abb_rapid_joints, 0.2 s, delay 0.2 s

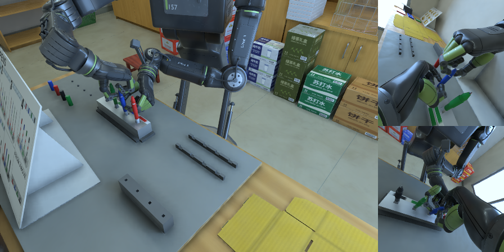R joints 79 22 -78 66 117 -100 -98, 466 -80 942, -4 3 -100, -82 57 5, 3, tips 18 34 107, 18 59 108, 7 44 74, -10 40 66, -21 39 60. L joints 25 0 -70 100 -47 -90 146, 470 -84 898, 78 -48 -39, -52 -85 0, 1, tips 18 -35 106, 19 -56 108, 7 -45 62, -11 -43 56, -22 -41 51. Torso joints 414. Base. Camera 981 314 1361, -71 -26 -66, -32 95 -3
T_ROB_R: MoveAbsJ [79.3,21.8,-77.8,66.3,117.0,-100.0,-97.6], vmax, fine, tool0;
T_ROB_R: g_MoveTo 2.5;
T_ROB_R: Set_thumb [17.8,33.7,107.1];
T_ROB_R: Set_index [18.2,58.7,108.2];
T_ROB_R: Set_middle [6.6,43.7,73.9];
T_ROB_R: Set_ring [-9.8,40.4,65.8];
T_ROB_R: Set_little [-21.5,38.7,59.9];
T_ROB_L: MoveAbsJ [24.6,-0.5,-69.7,100.5,-46.8,-89.8,146.3], vmax, fine, tool0;
T_ROB_L: g_MoveTo 1.0;
T_ROB_L: Set_thumb [18.0,-34.6,105.9];
T_ROB_L: Set_index [18.6,-56.2,107.8];
T_ROB_L: Set_middle [6.7,-45.0,62.2];
T_ROB_L: Set_ring [-10.5,-42.8,56.2];
T_ROB_L: Set_little [-21.9,-41.4,51.0];
Set_torso [414.1];
Set_base [0.0,0.0,0.0];

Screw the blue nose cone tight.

T_ROB_R: MoveAbsJ [81.0,18.1,-80.2,62.1,116.7,-105.8,-106.7], vmax, fine, tool0;
T_ROB_R: g_MoveTo 2.4;
T_ROB_R: Set_thumb [17.7,32.7,105.7];
T_ROB_R: Set_index [19.2,53.8,108.2];
T_ROB_R: Set_middle [6.6,44.1,73.2];
T_ROB_R: Set_ring [-9.8,40.5,65.3];
T_ROB_R: Set_little [-21.0,39.2,59.6];
T_ROB_L: MoveAbsJ [24.6,-0.6,-69.7,100.3,-46.8,-89.7,146.4], vmax, fine, tool0;
T_ROB_L: g_MoveTo 0.4;
T_ROB_L: Set_thumb [19.2,-45.2,100.5];
T_ROB_L: Set_index [21.5,-43.6,99.4];
T_ROB_L: Set_ring [-10.8,-43.1,56.1];
T_ROB_L: Set_little [-21.3,-40.9,51.7];
Set_base [-0.1,0.0,0.0];
